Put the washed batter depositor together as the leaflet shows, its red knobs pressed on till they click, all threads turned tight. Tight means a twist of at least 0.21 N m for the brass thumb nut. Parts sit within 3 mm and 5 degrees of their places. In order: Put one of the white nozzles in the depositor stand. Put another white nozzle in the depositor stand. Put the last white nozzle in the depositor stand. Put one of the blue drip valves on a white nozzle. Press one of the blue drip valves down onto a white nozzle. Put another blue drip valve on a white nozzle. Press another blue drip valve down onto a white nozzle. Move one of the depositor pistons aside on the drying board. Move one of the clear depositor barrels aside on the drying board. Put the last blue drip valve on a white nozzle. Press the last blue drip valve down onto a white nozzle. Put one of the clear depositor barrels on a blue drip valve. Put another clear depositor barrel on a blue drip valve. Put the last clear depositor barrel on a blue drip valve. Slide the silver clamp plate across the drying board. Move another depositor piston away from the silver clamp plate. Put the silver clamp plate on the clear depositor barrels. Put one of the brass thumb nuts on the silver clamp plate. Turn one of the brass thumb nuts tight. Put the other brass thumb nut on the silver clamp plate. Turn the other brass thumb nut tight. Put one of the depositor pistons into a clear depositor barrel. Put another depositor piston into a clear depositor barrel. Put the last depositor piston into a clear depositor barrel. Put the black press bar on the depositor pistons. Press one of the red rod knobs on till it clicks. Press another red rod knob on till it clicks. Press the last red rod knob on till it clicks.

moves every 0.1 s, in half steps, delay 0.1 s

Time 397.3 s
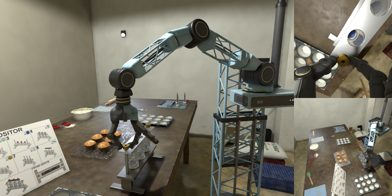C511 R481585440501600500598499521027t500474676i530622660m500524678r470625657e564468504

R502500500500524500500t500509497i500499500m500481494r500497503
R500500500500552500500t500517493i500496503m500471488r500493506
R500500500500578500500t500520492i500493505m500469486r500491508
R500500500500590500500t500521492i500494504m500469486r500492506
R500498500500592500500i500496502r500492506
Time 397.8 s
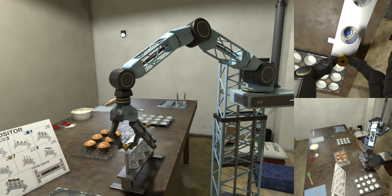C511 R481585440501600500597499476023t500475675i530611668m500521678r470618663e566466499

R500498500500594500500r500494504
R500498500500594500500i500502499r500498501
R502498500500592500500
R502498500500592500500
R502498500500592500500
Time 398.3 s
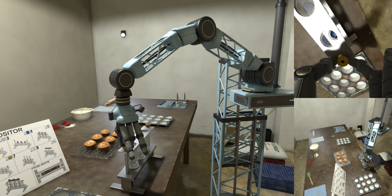C511 R481585440501600500552499414023t500475675i530606672m500521678r470604673e569466494

R502498500502592500500
R502498500502592500500r500505497
R502498500500592500500
R502498498500592500500
R502498498500594500500
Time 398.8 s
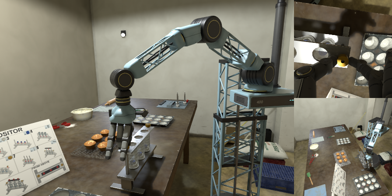C511 R480585440501600500461500408023t500475675i530608670m500521678r470607671e574466485

R502498498500594500500
R502498498500592500500
R502498498500592500500
R502498498500592500500
R502498498500592500500
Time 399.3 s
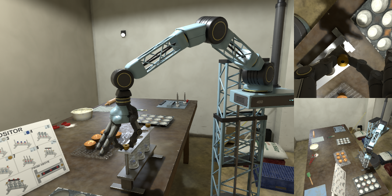C511 R480585440501600500407500463023t500475675i530608670m500521678r470608670e577466480

R503498497500592500500
R503498497500592500500
R501498496500592500500
R501498496500590500500
R501498496500590500500
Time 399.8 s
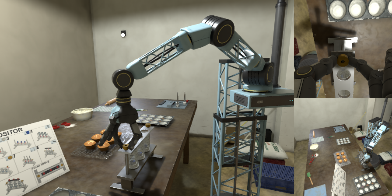C511 R480585440500600500411500546023t500476675i530608670m500521678r470608670e581469473

R500500498498590500500
R500500498498588500500
R500498498500588500500
R498498498500588500500
R498500498500590500500e512522472
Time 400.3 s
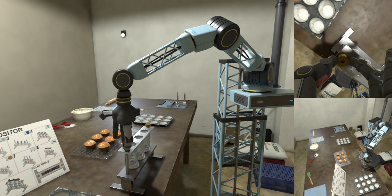C511 R481585440500600500474500597023t500476675i530608670m500522678r470608670e585472466

R500500498500590500500
R498500498500588500500
R500500498500588500500
R500500500500588500500
R498500500500590500500
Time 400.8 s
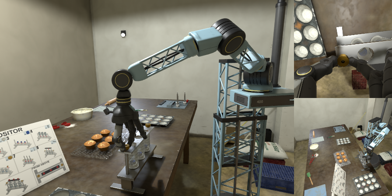C511 R481585440500600500554500584023t500476675i530608670m500522678r470608670e588477460

R500500500500588500500
R500500500500578500500
R500500500500562500500
R500500500500536500500
hold
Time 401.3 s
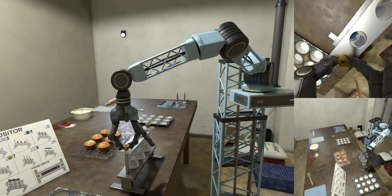C511 R480585440501600500597499522023t500476675i530608670m500522678r470608670e589481456

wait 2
Rt500510496m500484494
Rt500501500m500499500
Rt500499500m500501500
R500500500500498502500
R502500500500490502500t500499500
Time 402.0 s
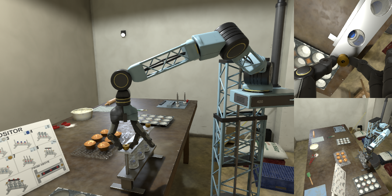C511 R480585440501600500598499521027t500474676i530608670m500524678r470608670e589481457

R502500500500478500500m500500499
R500500500500452500500t500496500m500503500
R500498500500426500500t500496500m500504500e496490509
R500498500500414500500m500504500
R500498500500412500500t500499500i500503498r500503498
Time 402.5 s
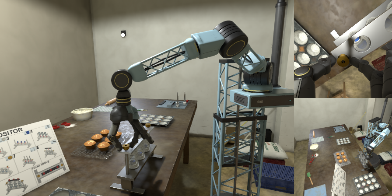C511 R480585440500600500580500560033t500470676i530608670m500527678r470608670e589480458

R500498502500412500500i500508494m500501500r500508494
R502500500500412500500i500511492r500507495
R502498500500412500500i500510492
R500498500500414500500i500506495r500505496
R500500500500414500500i500505496r500505496
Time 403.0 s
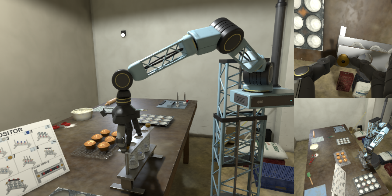C511 R481585440500600500511500599036t500470676i530616664m500528678r470615666e586475463

R500500500500412500500i500505496r500505496
R502498500500410500500r500505496
R502498500500410500500i500505495r500505496
R500500500500410500500i500504496r500505495
R500498498498410500500i500505496r500505496
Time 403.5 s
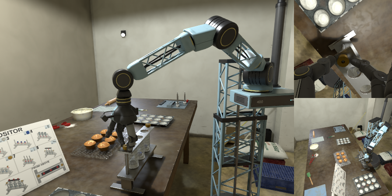C511 R481585440500600500434500575036t500470676i530620661m500528678r470621661e583471469

R500498500498410500500i500503497r500505496
R502500502500410500500i500504496
R502500500500410500500i500502498r500501499
R500498498500408500500r500501499
R500498502500408500500
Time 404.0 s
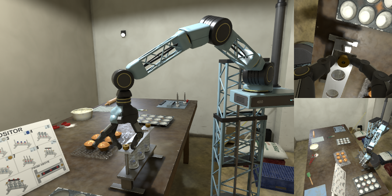C511 R481585440500600500400500501036t500470676i530624657m500528678r470623658e580468476

R500500502500410500500
R500500500500410500500
R500500500500410500500
R502500500500408500500
R502498502500406500500e490496520
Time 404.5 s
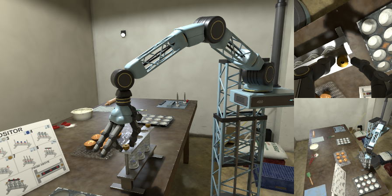C511 R481586440501600500434500425036t500470676i530625657m500528678r470623658e576466483

R500498500500406500500
R500500500500406500500
R500500500500406500500
R500500502500406500500
R502498500500406500500
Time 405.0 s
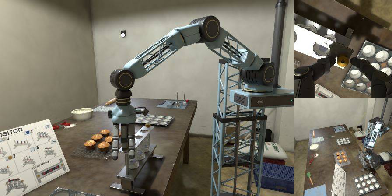C511 R481585440501600500525500403036t500470676i530625657m500528678r470623658e571465491

R502500500500406500500
R500500500500406500500
R500500500500406500500
R500498500500408500500
R502500500500408500500
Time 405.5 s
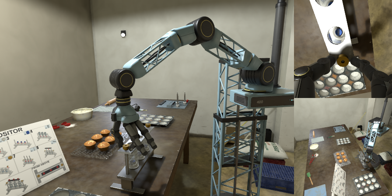C511 R481585440501600500590499457036t500470676i530625657m500528678r470623658e567466498

R500500500500416500500
R500500500500428500500
R500500500500450500500
R502500500500478500500
hold
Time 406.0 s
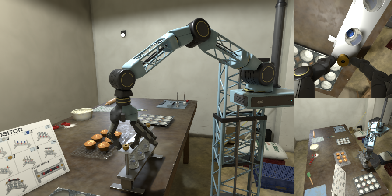C511 R481585440501600500599499511036t500470676i530625657m500528678r470623658e565467502

hold
R500500500t500502500m500499500
Rt500505500m500496500
hold
Rt500505500m500496500
Rt500505500m500496500
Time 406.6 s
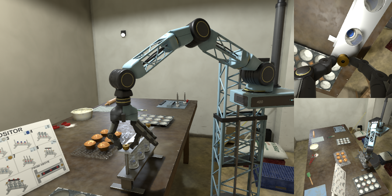C511 R481585440501600500599499510028t500474676i530625657m500525678r470623658e565467502

R502500500500504500500t500499500m500495500
R502500500500512500500t500507498i500497502m500489497r500499500
R502500500500524500500t500515494i500493506m500478491r500496503
R500500500500552500500t500522491i500493506m500470486r500493505
R500500500500578500500i500492506m500471487r500494505
R500498500500592500500t500522492i500492506m500470487r500496503
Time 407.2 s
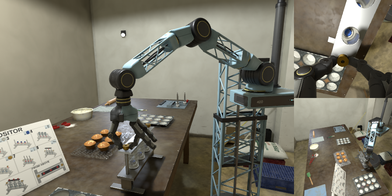C511 R481586440501600500599499489023t500475675i530619661m500522677r470615665e566467501

R502498500500594500500i500492506r500498502
R502498500500594500500t500521492i500492505r500498501
R502498500500594500500i500492505r500498501
R502498500500594500500i500492505r500497502
R502498500500596500500i500492505r500495503
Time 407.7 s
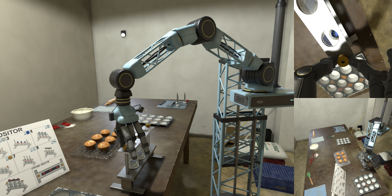C511 R481586440501600500556499417023t500476675i530607670m500522677r470608670e569466494

R502498498500596500500i500492504
R502498498500594500500
R502498498500594500500r500498501
R502498498500594500500i500497501r500497501
R502498498500594500500
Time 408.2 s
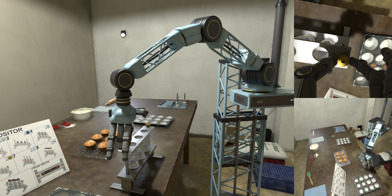C511 R480586440501600499471500404023t500476675i530597675m500522678r470603673e574465486

R502498498500594500500r500497501
R500498498500592500500r500496502
R500498498500592500500r500495502
R500498498500590500500
R500498498500590500500
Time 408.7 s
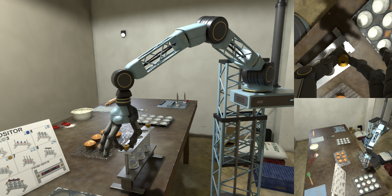C511 R480586440500600500408500460023t500476675i530595676m500522678r470597675e578466479

R500498498500590500500
R500498498500592500500
R500498498500592500500
R500498498500590500500
R500498498500590500500
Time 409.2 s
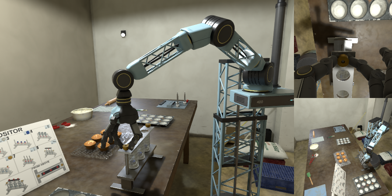C511 R481586440500600500409500542023t500476675i530595676m500522678r470595676e581469472

R500498498500590500500
R500498498500590500500
R500498498500590500500
R500498498500590500500
R500500500500590500500
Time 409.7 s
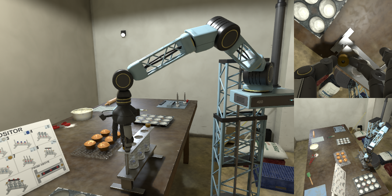C511 R481586440500600500471500596023t500476675i530595676m500522678r470595676e585473466

R500498500500588500500
R500498500500586500500
R500500500500586500500
R500498500500588500500
R500498500500588500500e511522478
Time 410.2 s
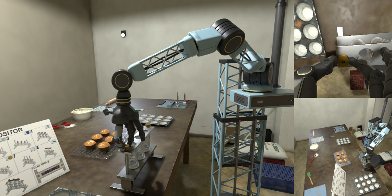C511 R480586440501600501550499586023t500476675i530595676m500522678r470595676e587477461

R500500500500588502500
R502500500500580502500
R502498500500568500500
R500500500500544500500
R502500500500518500500
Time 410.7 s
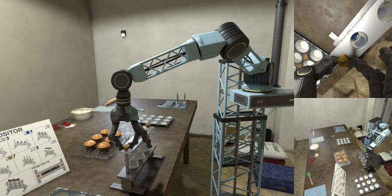C511 R480586440501600500596499528023t500476675i530595676m500522678r470595676e590482456

R502498500
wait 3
Rt500516494m500476490
Rt500505498m500492497
Rt500499500m500500501
R502500500500498500500m500501500
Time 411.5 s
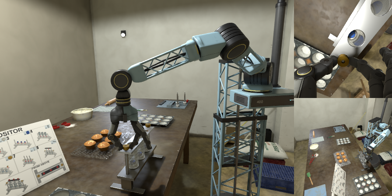C511 R480586440501600501598499521024t500476676i530595676m500523678r470595676e590482456

R500500500500490500500
R500500500500478500500t500500499m500501500
R500500500500452500500t500498500m500502500
R502498502500426502500t500496500m500504500
R502498500500412502500t500495500
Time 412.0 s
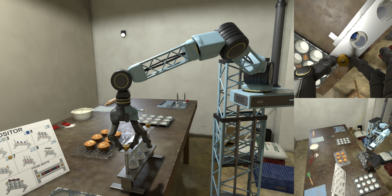C511 R480586440501600501592499539029t500473675i530595676m500525678r470595676e589481457

R500498500500412500500t500497500i500507497r500507497
R500500500500412500500i500518490r500518490
R500500500500412500500i500520488r500520489
R500496502500412500500i500518488r500516489e493486515
R500496500500412500500i500513491r500512490
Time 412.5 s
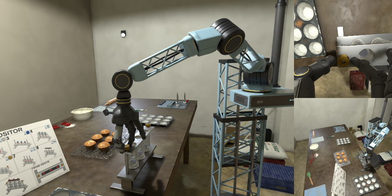C511 R481586440500600500535500594036t500470676i530610668m500528678r470611668e587476462

R500500498500412500500i500509493r500509493
R500500500500412500500r500506495
R502498502500412500500
R502498500500410500500i500501499r500501499
R500500502500410500500i500501499
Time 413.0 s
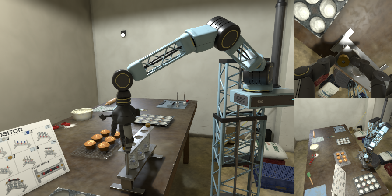C511 R480586440500600500455500589036t500470676i530624658m500528678r470624658e584472467

R500500500500410500500
R500498502500410500500
R502498500500408500500
R500500500500408500500
R500500500500410500500
